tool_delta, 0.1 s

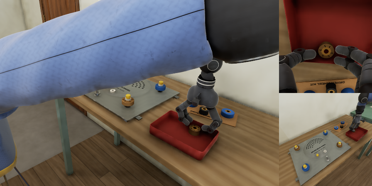R 249 443 623, 1 100 1, -77 0 63, 45, tips 0 -34 158, 15 33 160, -15 33 160. Base. Camera 466, 3 45 89, 100 -6 0

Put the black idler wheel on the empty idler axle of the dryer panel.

R489502477500500492504t500498501i500502501m500502501 B500500500
